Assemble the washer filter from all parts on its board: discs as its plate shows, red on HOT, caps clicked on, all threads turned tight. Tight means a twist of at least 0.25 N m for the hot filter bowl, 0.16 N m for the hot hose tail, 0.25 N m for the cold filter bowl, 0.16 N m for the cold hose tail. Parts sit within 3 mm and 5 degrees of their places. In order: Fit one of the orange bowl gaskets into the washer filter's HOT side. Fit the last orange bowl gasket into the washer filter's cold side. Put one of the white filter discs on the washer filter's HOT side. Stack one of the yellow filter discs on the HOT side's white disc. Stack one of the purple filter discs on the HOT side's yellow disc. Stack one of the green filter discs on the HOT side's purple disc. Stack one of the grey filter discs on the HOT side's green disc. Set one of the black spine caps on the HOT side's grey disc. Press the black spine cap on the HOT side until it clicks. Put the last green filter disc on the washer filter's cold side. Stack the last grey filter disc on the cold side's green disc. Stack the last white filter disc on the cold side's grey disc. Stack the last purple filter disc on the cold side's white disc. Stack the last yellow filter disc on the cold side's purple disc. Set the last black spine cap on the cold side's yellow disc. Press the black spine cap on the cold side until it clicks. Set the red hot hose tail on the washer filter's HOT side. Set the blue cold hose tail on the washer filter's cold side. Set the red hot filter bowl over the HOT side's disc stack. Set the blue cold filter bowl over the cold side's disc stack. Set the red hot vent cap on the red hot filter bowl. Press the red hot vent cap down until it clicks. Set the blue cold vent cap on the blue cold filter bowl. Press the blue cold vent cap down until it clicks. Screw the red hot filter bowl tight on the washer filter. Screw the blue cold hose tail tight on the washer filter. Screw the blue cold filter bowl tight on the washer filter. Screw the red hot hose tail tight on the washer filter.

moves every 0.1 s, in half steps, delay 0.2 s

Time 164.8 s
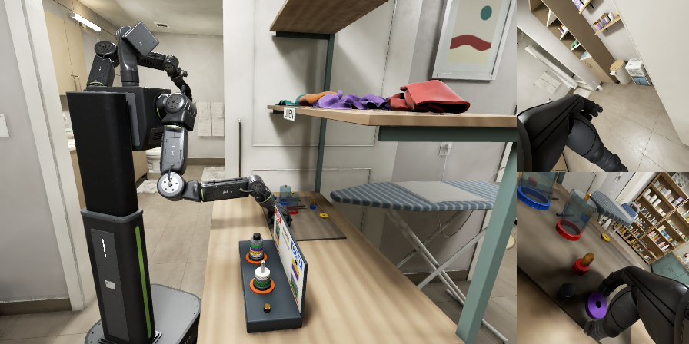C515 R519620472500600500599500517048t513508605i520570606m505567605r492534555l482533550e423577458 L396503611500600500469500405080t513510603i518411604m503410605r489410602l476412586e313451578

Rt500504500i500495500m500495500
Rt500504500i500495500m500495500
Rt500504500i500495500m500495500
Rt500504500i500494500m500494500
Rt500501500i500494500m500497500
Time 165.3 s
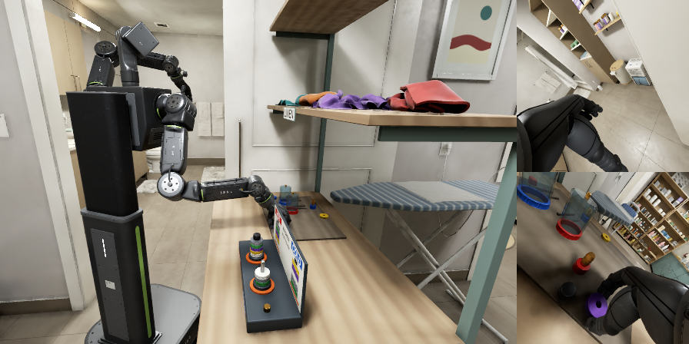C515 R519621472500600500599500517035t513514605i520563606m505560606r492534555l482533550e423577458 L396503611500600500469500405080t513510603i518411604m503410605r489410602l476412586e313451578

Rt500500499i500494500m500500499
Rt500502499i500498499m500498499
Rt501512498i499496499m500494498r500500499l500500499
R498494499t501520497i499493498m499491498r500500497l500500498
R496484499t501516498i499494499m499493498
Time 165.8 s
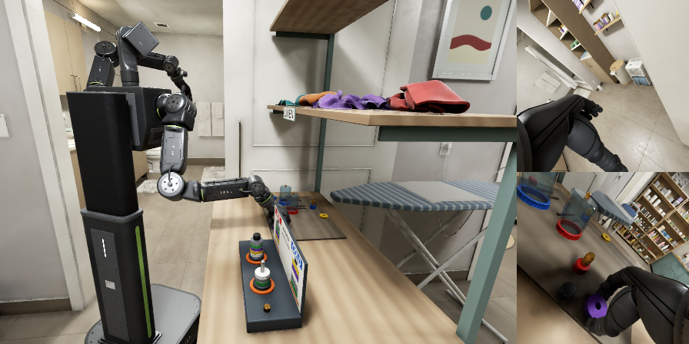C515 R519621472500600500599500517032t513513604i520559605m506558605r492534555l482533550e423577458 L396503611500600500469500405080t513510603i518411604m503410605r489410602l476412586e313451578

R487470494500498500500t501517497i499492498m500491497l501500498
R477454488r500500498l501500498
R460440476500494500500r500500498
R442428461502494501500t501518496r500500498l500500498
R427424443502492501500t501520496i499491498m499489496r500500498l500500498
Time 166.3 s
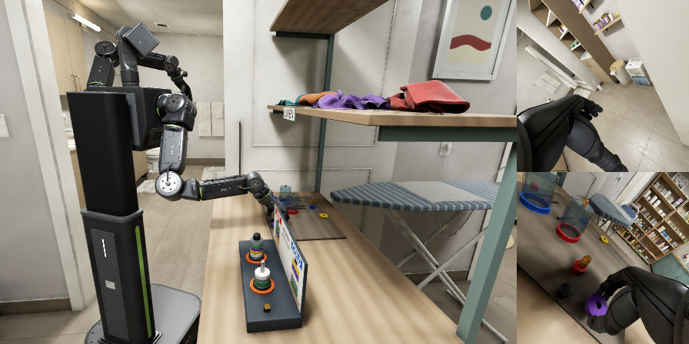C515 R517615471500600499598500518030t513515604i520558605m506558605r492534552l483533547e420575455 L396503611500600500469500405080t513510603i518411604m503410605r489410602l476412586e313451578

R418424425t501522494i499489497m499488495r500500498e424434431
R419428411t502523494r500500498l500500498e422432437
R425434398500500500500r500501498e425430447
R436442387500504500500l500501499e436436459
R447448378500506500500e449440465
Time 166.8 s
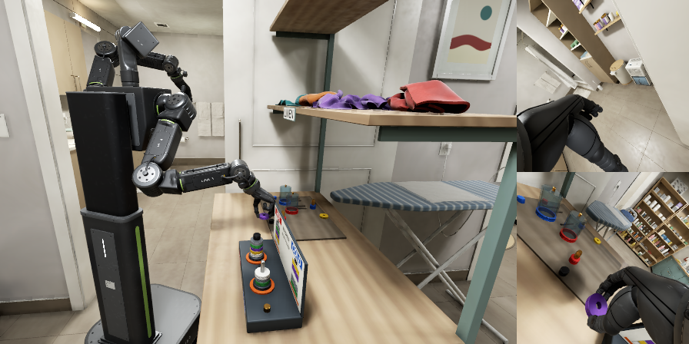C515 R502600456500600500598500522029t513516604i521558605m505557605r492534549l482533544e406564444 L395503611500600500469500405080t513510603i518411604m503410605r489410602l476412586e313451578

R458454369499510502500e464450470
R471458365500512500500e486476485
R483464361500512500500r500501499l500501499e511504499
R491470359500514500500e535526508
R502476361500514500500e557530507
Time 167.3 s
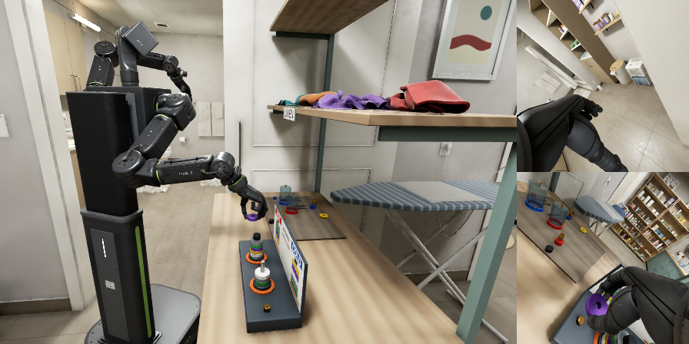C515 R494591431500600500599500516029t513516604i521558605m505557605r492535548l482534543e400556439 L395503611500600500469500405080t513510603i518411604m503410605r489410602l476412586e313451578

R508480361500514500500e565512491
R516484362499514502500e566488474
R522486362497514501500
R527490372497514501500
R528492387498512499500
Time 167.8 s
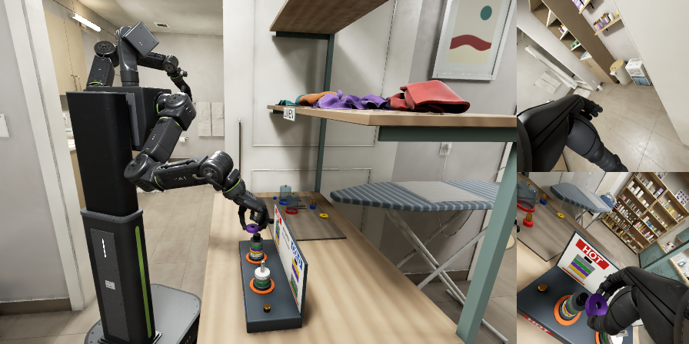C515 R496587403500600501600500507029t513516604i521558605m505557605r492535547l482535543e411557437 L395503611500600500469500405080t513510603i518411604m503410605r489410602l476412586e313451578

R524494411
R520498435498506499500e552478484
R513498456e541488493
R509500474497504501500
hold
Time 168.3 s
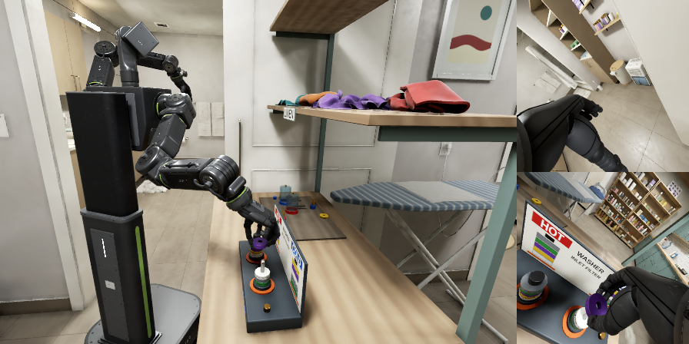C515 R501586385500600501600500501029t513516604i521558605m505557605r492535547l482535543e423551431 L396502611500600500469500405080t513510603i518411604m503410605r489410602l476412586e313451578

R502500494
hold
hold
hold
hold
hold
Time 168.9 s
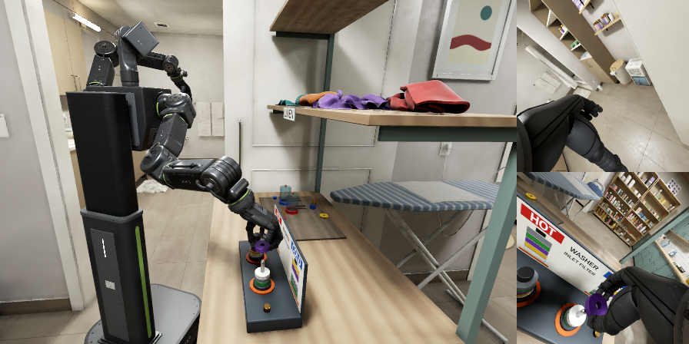C515 R502586383500600500600500500029t513516604i521558605m505557605r492535547l482535543e425550431 L396502611500600500469500405080t513510603i518411604m503410605r489410602l476412586e313451578

hold
R499498504
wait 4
R500520500
R501538498
R501546498
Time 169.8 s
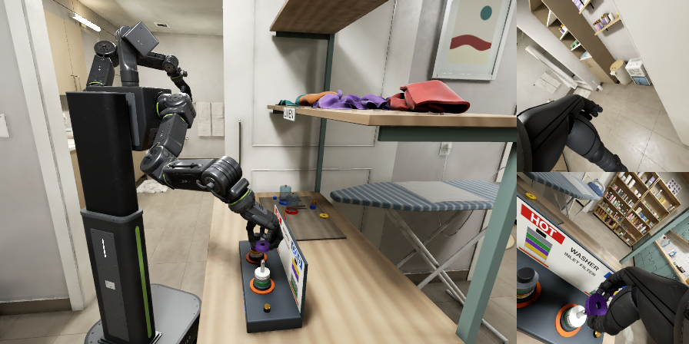C515 R502586384500600500600500500029t513516604i521558605m505557605r492535547l482535543e425550431 L395502611500600500469500405080t513510603i518411604m503410605r489410602l476412586e313451578

R500540500
R500530500
R497524501
R497520501
R497520501
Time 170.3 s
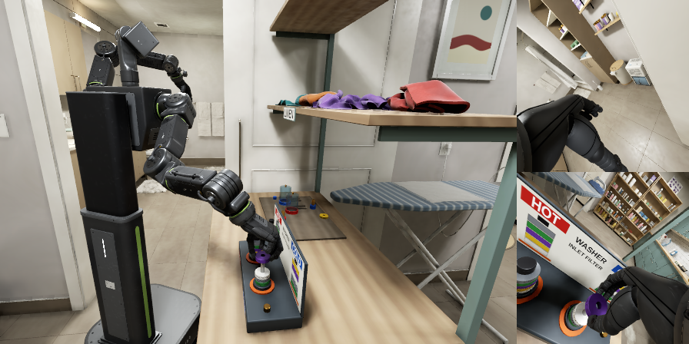C515 R502594383500600500600500500029t513516604i521558605m505557605r492535547l482535543e427553433 L396502611500600500469500405080t513510603i518411604m503410605r489410602l476412586e313451578

R497530501
R499538502
R499536502
R499528502
hold
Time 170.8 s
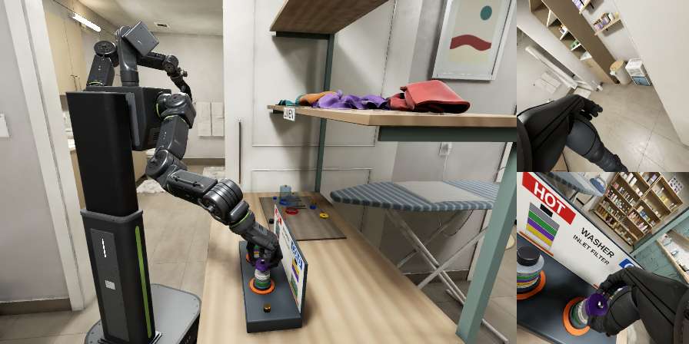C515 R502601383500600500600500500029t513516604i521558605m505557605r492535547l482535543e428554434 L396502611500600500469500405080t513510603i518411604m503410605r489410602l476412586e313451578

R497506501
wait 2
Rt501512498i499495499m500493498
Rt500499500i500499500m500499500
Ri500501500m500501500
R497498501t500499500i500502500m500502500
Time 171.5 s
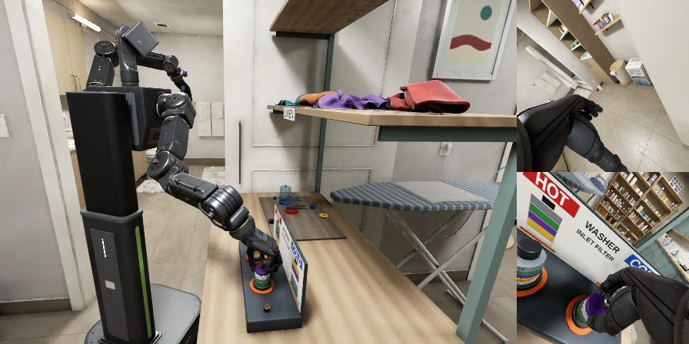C515 R502603383500600500600500500031t513514605i520558605m505558605r492535547l482535543e428555434 L395502611500600500469500405080t513510603i518411604m503410605r489410602l476412586e313451578

R497490503t500499500i500502500m500502500
R493478508t500498500i500503500m500503500
R486464523500496500500t500493500i500509500m500510500r500500502l500499503
R479452543500494500500t500489500i500514500m500515500r500499503
R468448574501490498500t500488500i499516500m500516500r500497504l501498505
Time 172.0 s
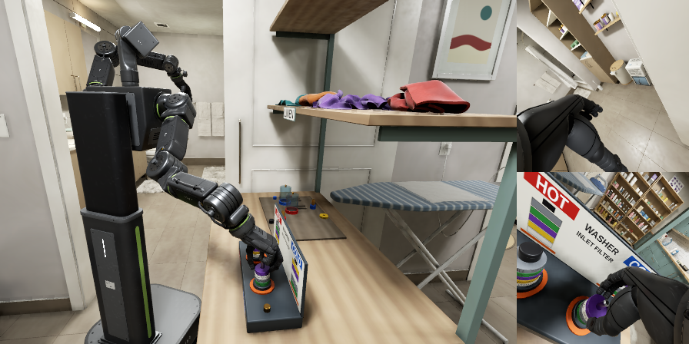C515 R502600385500600500600500500039t512511605i521563605m505563605r492535547l482535543e426555434 L396502611500600500469500405080t513510603i518411604m503410605r489410602l476412586e313451578

R462450599501486498500t500492500r500499505l500500503
R459458619501484498500
R462466633502482501500t500499500l500500501e429536541
R471474640502480501500r500500502l500500501e453554558
R478482643502480501500l501499502e471560566
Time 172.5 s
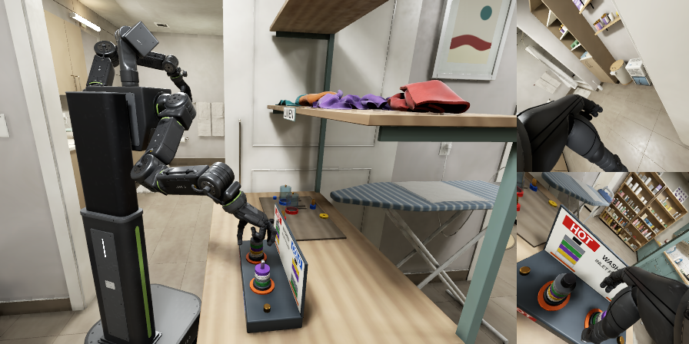C515 R495591403500600499600500509066t512499605i520579605m505579605r492534553l482534548e411560439 L395502611500600500469500405080t513510603i518411604m503410605r489410602l476412586e313451578

R488488644502480501500r500500502e477550560
R499494644502480501500e480536546
R512500644502480501500e488526536
R522506643502482501500e502524530
R534510639502484501500e511516517
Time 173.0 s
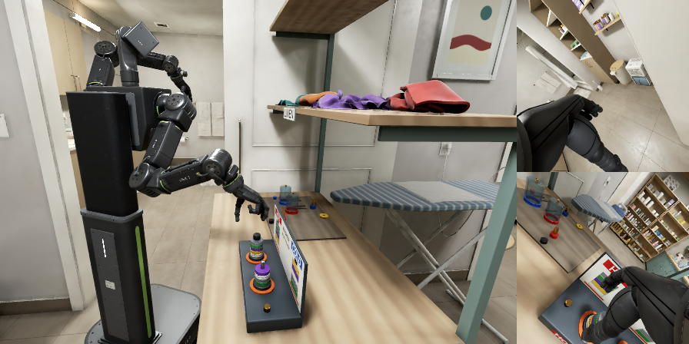C515 R493589431500600499598500522066t512500605i520579605m505579605r492534556l482533550e406569449 L395503611500600500469500405080t513510603i518411604m503410605r489410602l476412586e313451578

R548514635503484499500e520500492
R559516628503486499500e534484469
R569520623503488499500e550472454
R578524616e573466449
R587528610503494499500e592468454
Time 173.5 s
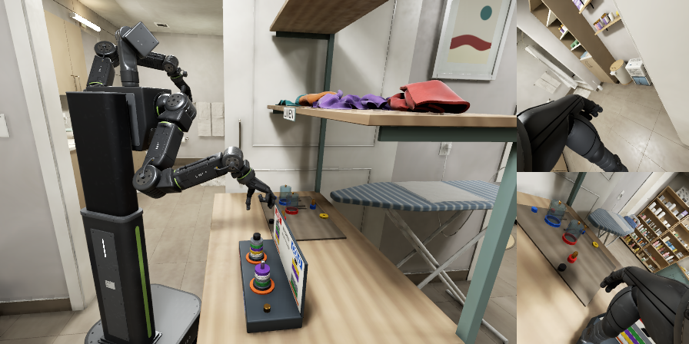C515 R502592458500600499595500531066t512500605i520579605m505579605r492534556l482533550e410569448 L395503611500600500469500405080t513510603i518411604m503410605r489410602l476412586e313451578

R594532602e608484480
R602532597
R609532589501500498500
R613532584500502500500
R618532575500506500500
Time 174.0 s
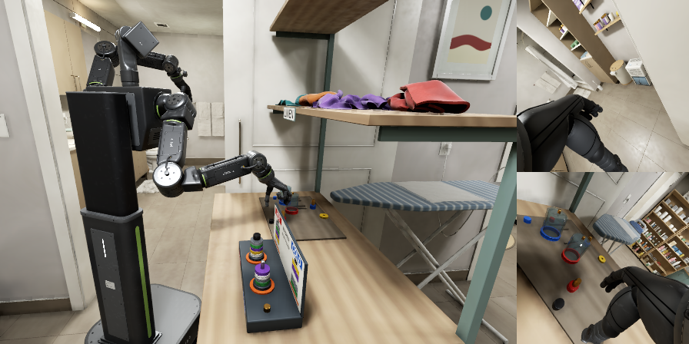C515 R521598478500600500594500534066t512500605i520579605m505579605r492534556l482533550e431566445 L396503611500600500469500405080t513510603i518411604m503410605r489410602l476412586e313451578

R622532570499508497500
R625532562499510497500
R626532556499512497500
R628532551499514497500
R627532544499516497500
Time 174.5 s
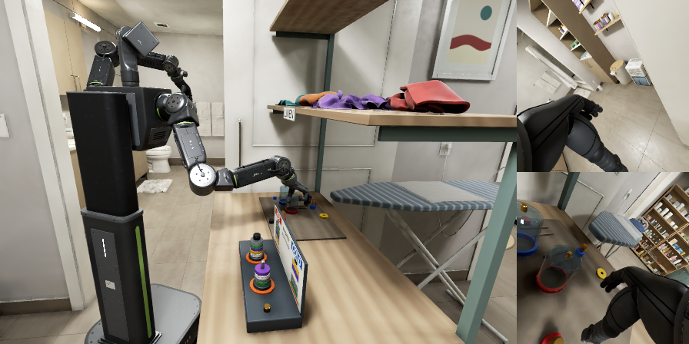C515 R545605492499600500596501529066t512500605i520579605m505579605r492534556l482533550e454568458 L396503611500600500469500405080t513510603i518411604m503410605r489410602l476412586e313451578

R617530536499516497500
R599524526501514498500
R576518518499512496500
R554512510
R533508503499506497500
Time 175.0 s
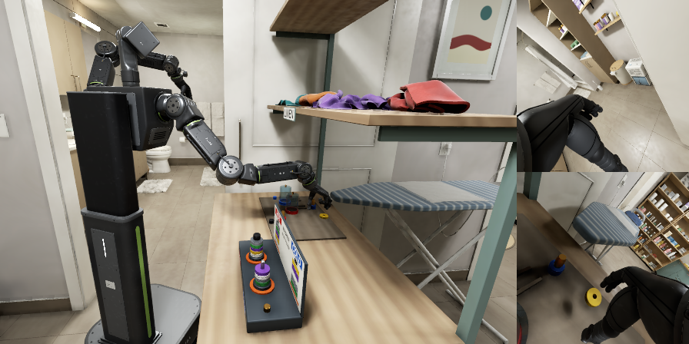C515 R568612500499600500598501519066t512500605i520579605m505579605r492534556l482533550e473563474 L396503612500600500469500405080t513510603i518411604m503410605r489410602l476412586e313451578

R519504500
hold
hold
hold
hold
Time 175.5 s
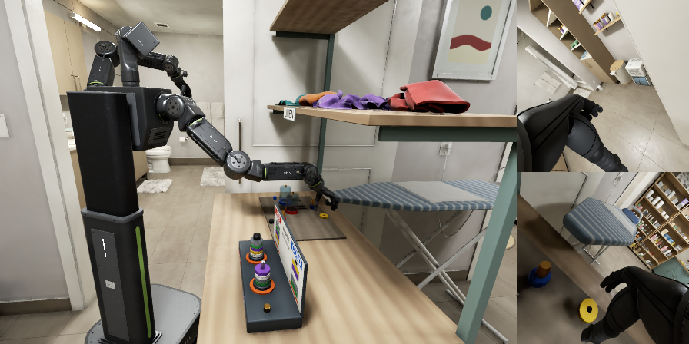C515 R572613501500600499598500517066t512500605i520579605m505579605r492534556l482533550e477560478 L396503611500600500469500405080t513510603i518411604m503410605r489410602l476412586e313451578

hold
hold
hold
R497498497
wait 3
R496510499t500502500i500498500m500497500
R496524499t500504500i500496500m500495500
R496532499i500496500
R498532499t500504500i500496500m500495500
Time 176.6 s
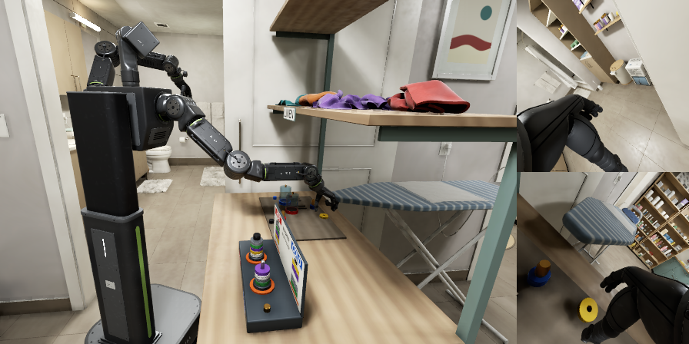C515 R572615500500600499598500517062t512501605i520577605m505576605r492534556l482533550e477561478 L396503611500600500469500405080t513510603i518411604m503410605r489410602l476412586e313451578

R496526499t500504500i500496500m500495500
R496520499t500504500i500496500m500495500
Rt500504500i500496500m500495500
Rt500504500i500495500m500495500
R498500499t500504500i500495500m500495500
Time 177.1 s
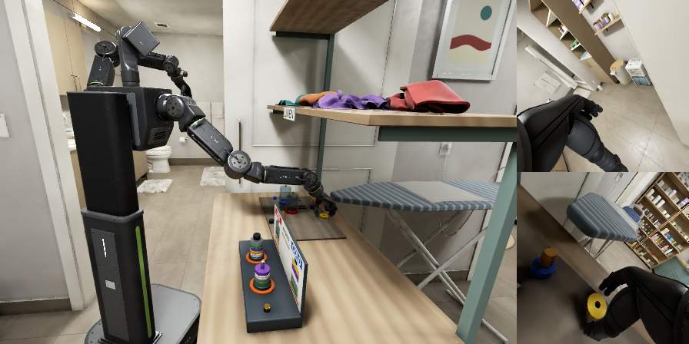C515 R572620500500600499598500517050t512507605i520571605m505569605r492534556l482533550e478561481 L396503611500600500469500405080t513510603i518411604m503410605r489410602l476412586e313451578

Rt500504500i500495500m500495500
Rt500504500i500495500m500494500
Rt500504500i500495500m500495500
Rt500504500i500495500m500494500
Rt500504500i500495500m500494500
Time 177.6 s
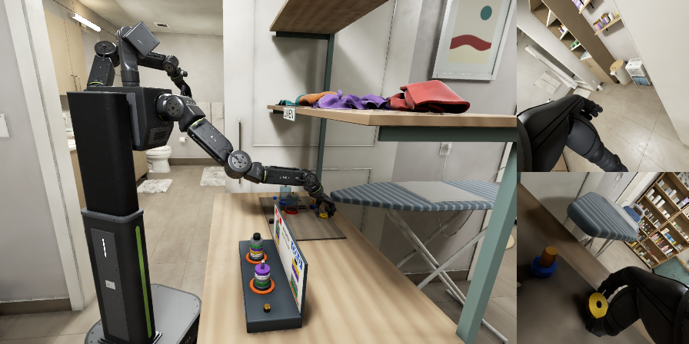C515 R572621501500600499598500517037t512513605i520563605m505561606r492534556l482533550e478561481 L396503611500600500469500405080t513510603i518411604m503410605r489410602l476412586e313451578

Rt500505500i500495500m500494500
Rt500500499i500495500m500500499
hold
Rt501511498i500496499m500494498r500500499
R494494498t501520496i499493498m500490497r500500497l500500498
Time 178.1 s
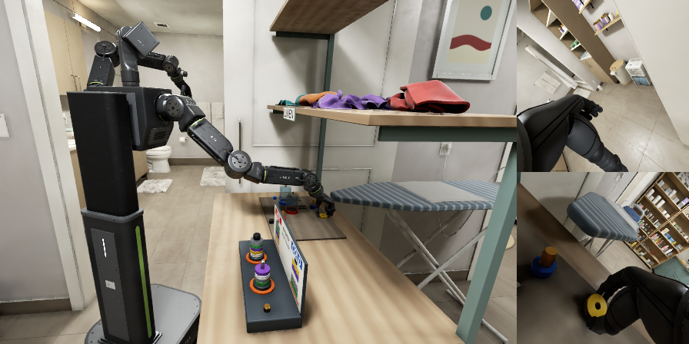C515 R572621500500600499598500517032t512513604i520558606m505558605r492534556l482533550e478561481 L396503611500600500469500405080t513510603i518411604m503410605r489410602l476412586e313451578

R492484497t501516498i499495498m500492498
R480474495t501517497i499493498m500492497
R464462494t501517497m499491497r500500498l500500498
R439454487503498499500i499492498r500500498
R414448479t501519496i499491498m500490497r500500498l501500498
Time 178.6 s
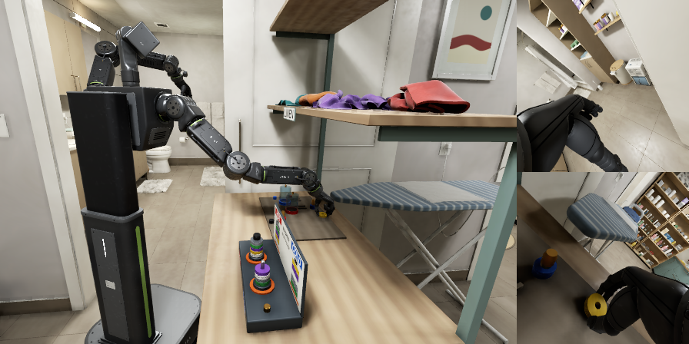C515 R570618500500600499598500517029t513515604i520558605m505556605r492534553l482533548e475562478 L396503611500600500469500405080t513510603i518411604m503410605r489410602l476412586e313451578

R392448469502496501500t502522495i499490497m500489496r500500498l501501498
R378450462500496500500t502524494i499489497r500500498
R372454454499496502500m499488495r499500498l500500498
R370458449499496502500r499500498l500500498
R370460442m500488495
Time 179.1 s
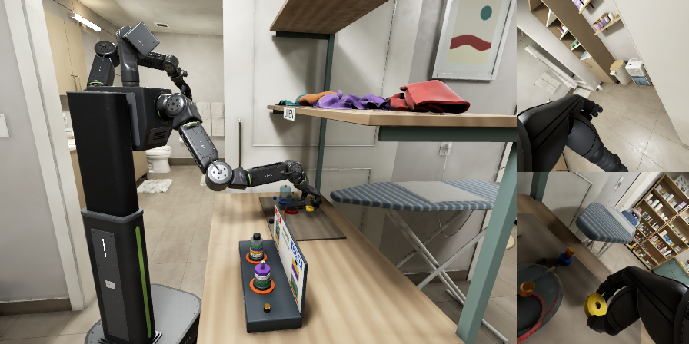C515 R550608495501600500598499519028t513516604i520557605m505556605r492534550l483534545e457569462 L396503611500600500469500405080t513510603i518411604m503410605r489410602l476412586e313451578

R372464437
R374466429
R379466422r500501499l500501499e382474432
R383468415e381462433
R388468408502502501500e381454440
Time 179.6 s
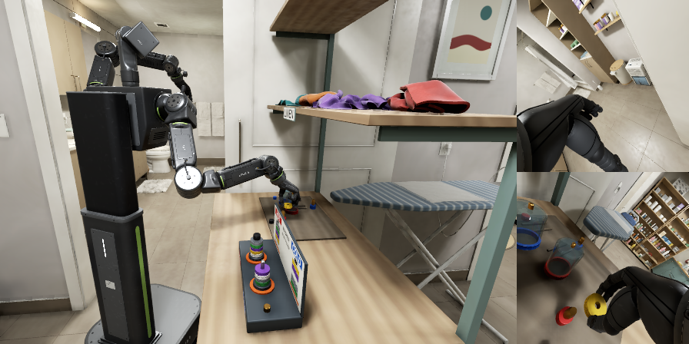C515 R525601482501600500598499520028t513516605i520557605m505556605r491534548l482534543e434569449 L396503611500600500469500405080t513510603i518411604m503410605r489410602l476412586e313451578

R394468402502504501500
R401470394
R412470387499506502500r500501500
R420472381499508502500
R431472375500510500500
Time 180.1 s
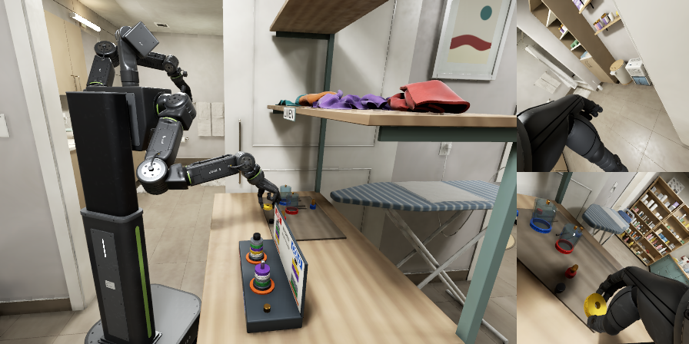C515 R505595462501600500598499518028t513516605i520557605m505556605r492535547l482535543e411560439 L395503611500600500469500405080t513510603i518411604m503410605r489410602l476412586e313451578

R440474369500512500500
R452476365500514500500
R463476362500516500500e466472495
R477478359500516500500e492504506
R488480358500518500500e516532516
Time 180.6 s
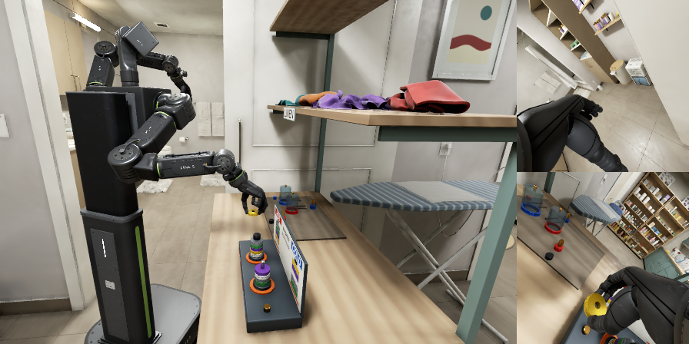C515 R494590437500600500599500510028t513516605i520557605m505556605r492535547l482535543e397549435 L395503611500600500469500405080t513510603i518411604m503410605r489410602l476412586e313451578

R497484357499518502500e541546516
R507486358497520501500e563548513
R517490360498520499500e576532501
R526492363500522500500e583510486
R531494373500522500500e584494478
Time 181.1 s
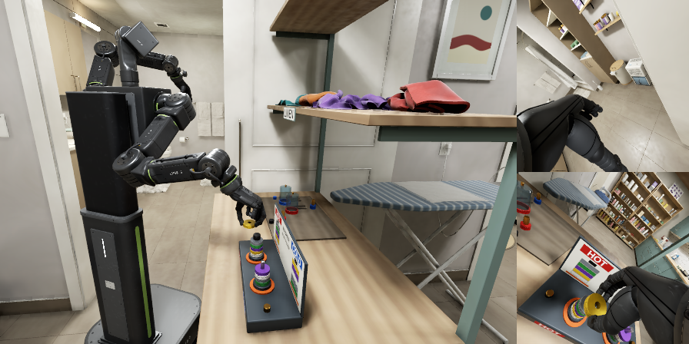C515 R494586408500600500600500498028t513516605i520557605m505556605r492535547l482535543e404556437 L395503611500600500469500405080t513510603i518411604m503410605r489410602l476412586e313451578

R532496388497520501500
R530498413497516501500
R526500437497512501500
R518502460497510501500
R513502475
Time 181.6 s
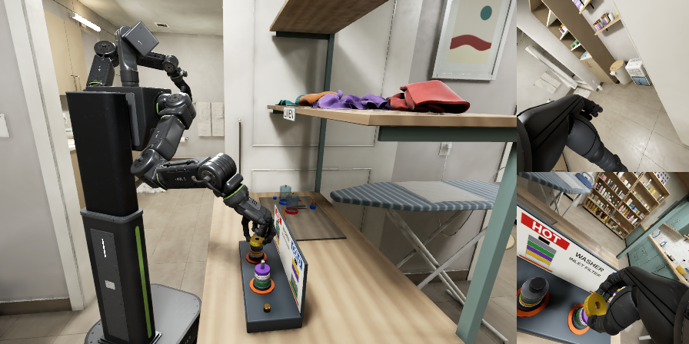C515 R499586387500600501599500486028t513516605i520557605m505556605r492535547l482535543e419553433 L396502611500600500469500405080t513510603i518411604m503410605r489410602l476412586e313451578

hold
R502500494498502499500
hold
hold
hold
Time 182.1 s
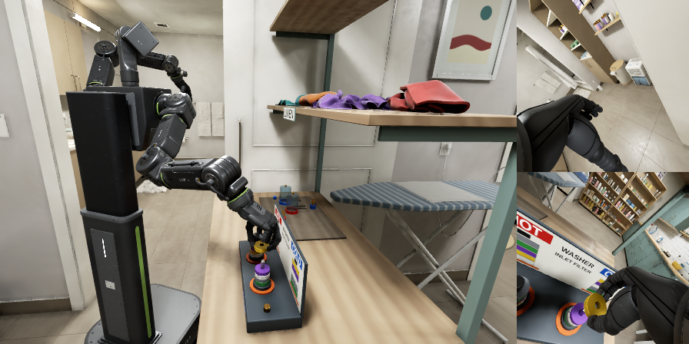C515 R501586383500600500598500483028t513516605i520557605m505556605r492535547l482535543e422551432 L395502611500600500469500405080t513510603i518411604m503410605r489410602l476412586e313451578

hold
hold
R499500504
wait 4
R501516498
R504534495
R504542495
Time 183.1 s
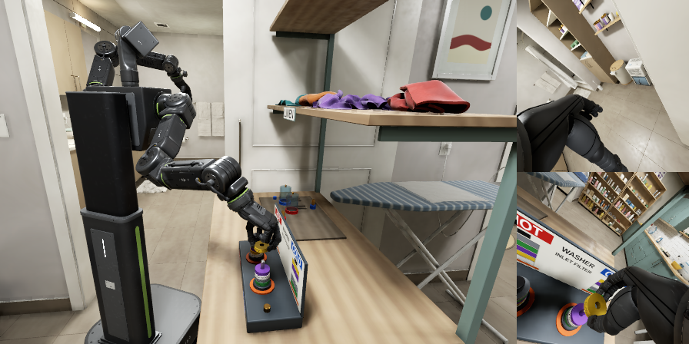C515 R501587384500600500598500483028t513516605i520557605m505556605r492535547l482535543e421552432 L395503611500600500469500405080t513510603i518411604m503410605r489410602l476412586e313451578

R503538497
R500530500
R498524499
R497520501
R497520501
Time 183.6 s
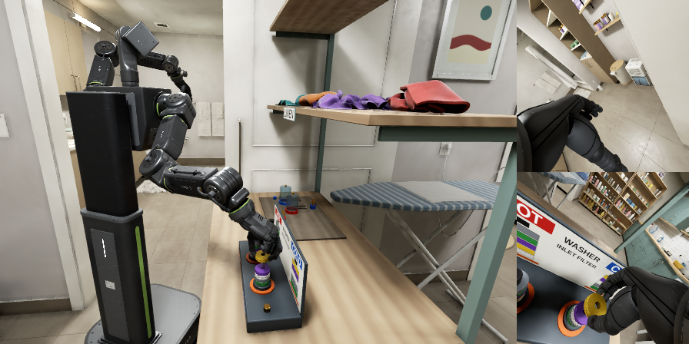C515 R502594383500600500598500483028t513516605i520557605m505556605r492535547l482535543e423554433 L396502611500600500469500405080t513510603i518411604m503410605r489410602l476412586e313451578

R497520501
R497520501
R497518501
R497516501
R497512501
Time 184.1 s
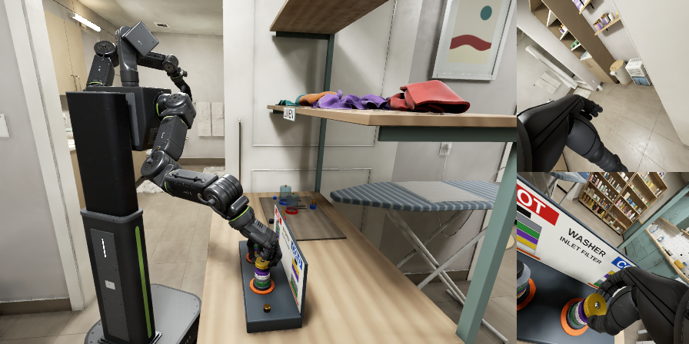C515 R502598383500600500598500483028t513516604i520557605m505556605r492535547l482535543e424555434 L396502611500600500469500405080t513510603i518411604m503410605r489410602l476412586e313451578

hold
hold
hold
Rt501512498i499494499m500493498
Rt500499500i500499500m500499500
Ri500501500m500501500
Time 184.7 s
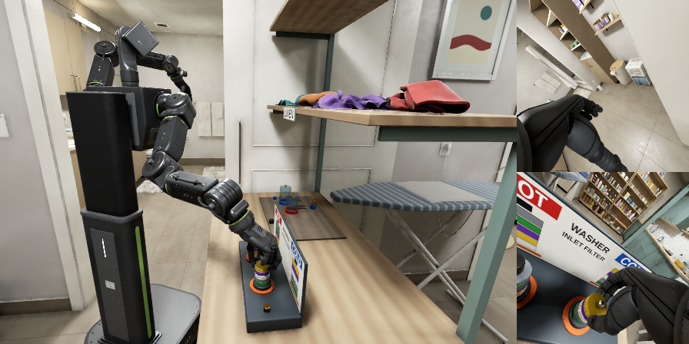C515 R502600383500600500598500483031t513514605i520558606m505557606r492535547l482535543e424555434 L395503611500600500469500405080t513510603i518411604m503410605r489410602l476412586e313451578

R497498501t500499500i500502500m500502500
R496490505500498500500t500499500i500502500m500502500
R492480510500494500500t500498500i500503500m500502500
R485468526500486500500t500493500i500509500m500511500r500499503l500500502
R478458545500478500500t500490500i500513500m500517499l500499503
R471454572501468498500t500493500m500517498r500498504l501498505
R465456594500460500500t500497500m500507499r500499505l500499503
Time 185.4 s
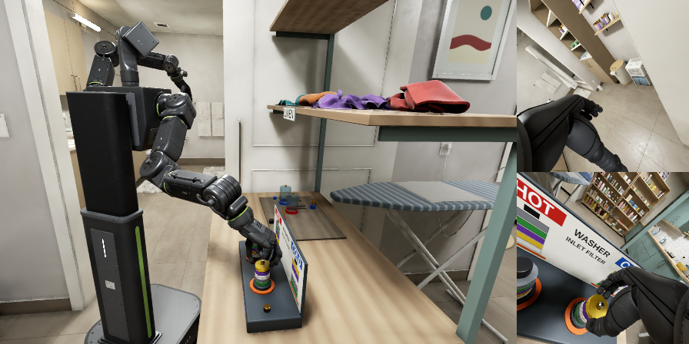C515 R501596386500600500599500488047t512508605i521567606m505568606r492534549l482535544e421555434 L396502611500600500469500405080t513510603i518411604m503410605r489410602l476412586e313451578

R467464613502456501500m500499500l500500503e442518520
R471474626502452501500t500501500i499500500l500500502e445514519
R479486634502452501500e459526528
R484494638502450501500r500500501l500500501e477542541
R492504639502452501500l500500501e493548546
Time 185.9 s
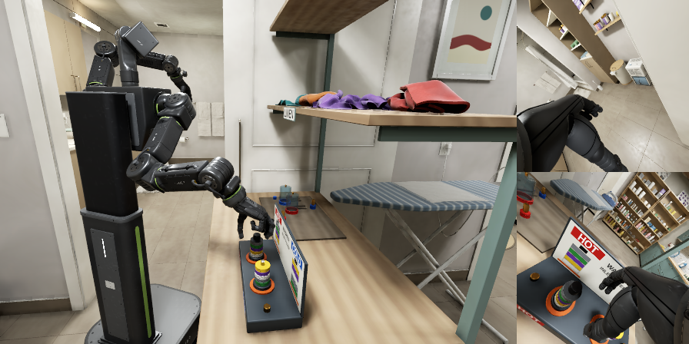C515 R495590407500600499599500517055t512505605i520573606m505574605r492533554l482533549e410558438 L395503611500600500469500405080t513510603i518411604m503410605r489410602l476412586e313451578

R500510640502452501500e498538537
R509518639502452501500e498522523
R516522637503452499500e498506506
R521526636503452499500e503486484
R526530634503454499500e514470467
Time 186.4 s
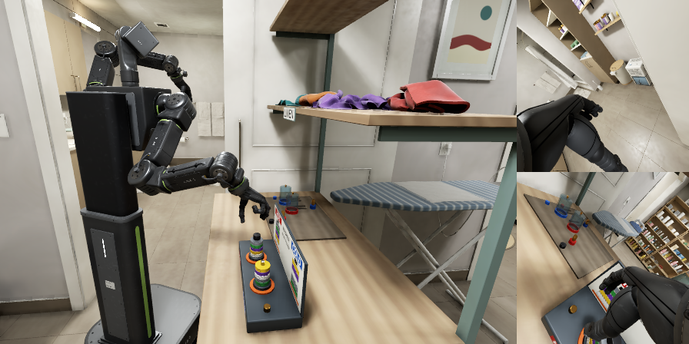C515 R495592435500600499588501548055t512505605i520573606m505574605r492533555l482533550e408565444 L395503611500600500469500405080t513510603i518411604m503410605r489410602l476412586e313451578

R531536631502454501500e530462457
R536540629502454501500e550476471
R541544626502454501500
R546546624502454501500
R550548619503454499500e595504501
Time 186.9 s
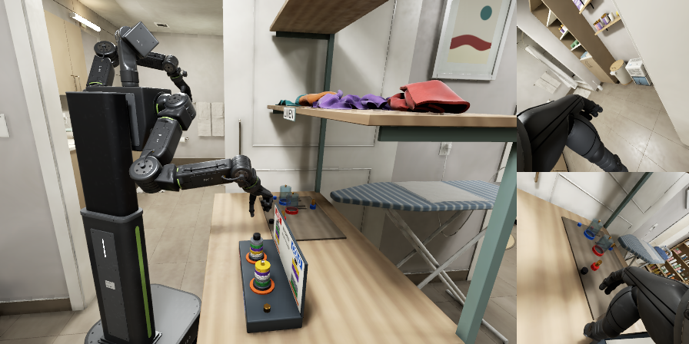C515 R502599461500600499569500573055t512505605i520573606m505574605r492533555l482533550e414560439 L395502611500600500469500405080t513510603i518411604m503410605r489410602l476412586e313451578

R552548611501454498500e601502503
R545546590501458498500
R538542568501464498500
R525532545501472498500
R516524527500480500500
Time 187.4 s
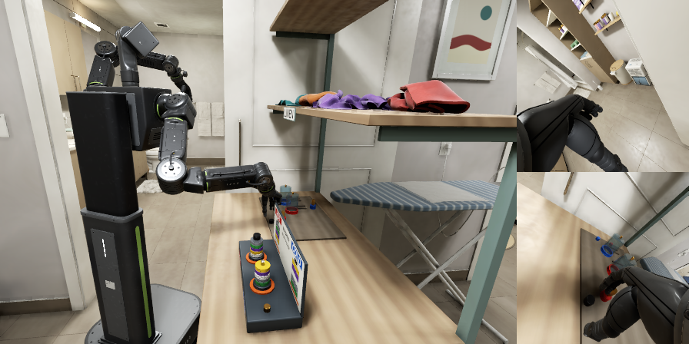C515 R511609481500600500544500590055t512505605i520573606m505573605r492533555l482533550e432562440 L396503611500600500469500405080t513510603i518411604m503410605r489410602l476412586e313451578

R506514513500488500500
R500508506
R499504502
R498502499501498498500
hold
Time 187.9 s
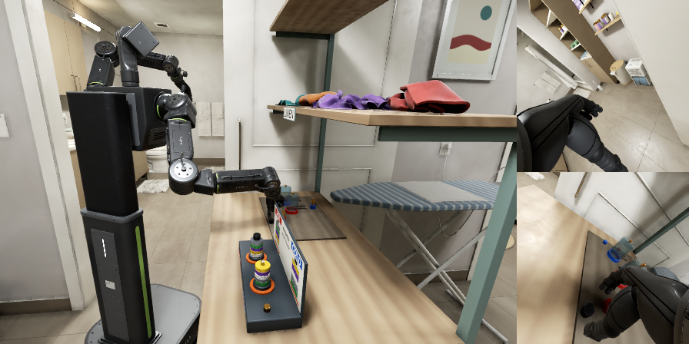C515 R513613485500600500535500594055t512505605i520573606m505573605r492533555l482533550e437562442 L396503611500600500469500405080t513510603i518411604m503410605r489410602l476412586e313451578

hold
R498498499500500500500
hold
R496498499t500505500i500495500m500495500
R494500498t500510500i500490500m500489500
R494508498t500503500i500499500m500498500
R496520499t501511499i500496499m500495499r500501499l500500499
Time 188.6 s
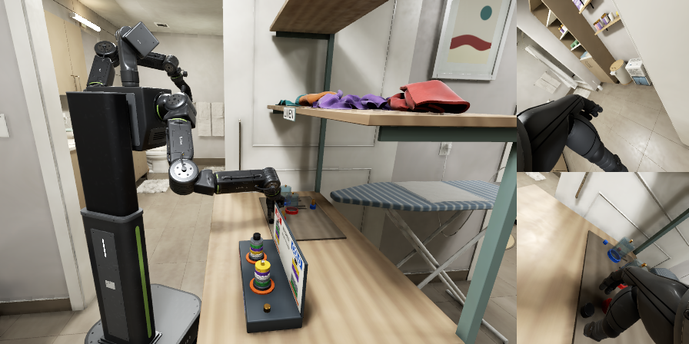C515 R513613485500600500535500594047t512509605i520569606m505569605r492533555l482533550e437563442 L396503611500600500469500405080t513510603i518411604m503410605r489410602l476412586e313451578

R496530499t500502500i500497500m500497500r500500501l500500501
R498534499t500503500r500500501
R498530499t500504499i500497500m500498500r500500501l501500501
R498524499t501514497i500493499m500494499r500500498l501500498
R498514499t500503500i500497500m500498500r500500499l501500500
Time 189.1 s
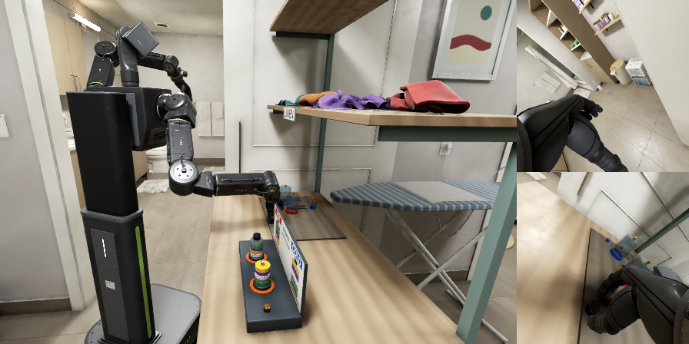C515 R513618485500600500535500594036t513515605i520564606m505564605r492533556l482533550e437564444 L396503611500600500469500405080t513510603i518411604m503410605r489410602l476412586e313451578

Rt500496501i500501500m500500501r499500500
Rr500500501l500500501
hold
hold
hold
